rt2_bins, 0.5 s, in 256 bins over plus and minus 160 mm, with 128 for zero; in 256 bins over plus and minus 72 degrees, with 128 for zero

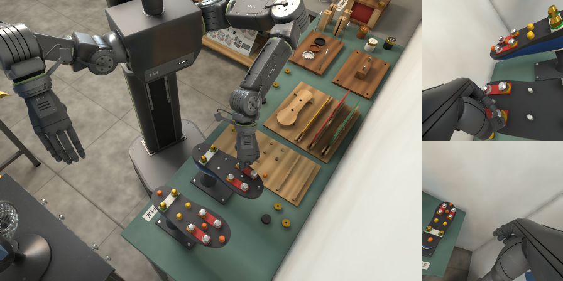R 433 -368 476, 0 0 -100, 100 0 0, 81, tips 13 -10 103, 18 89 104, 3 90 105, -11 90 102, -24 88 86. L 554 13 199, 0 1 -100, -90 43 0, 4, tips 16 -28 104, 13 -52 104, 6 -37 53, -8 -36 47, -18 -35 43. Base. Camera 891 -315 1015, -47 30 -83, 52 85 2

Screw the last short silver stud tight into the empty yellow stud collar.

0 128 128 128 128 128 128 0 128 128 128 128 128 128 128 128 128 128 128 128 128 128 128 128 128 128 128 128 117 255 127 128 129 128 128 128 128 128 128 128 128 128 128 128 128 128 128 128
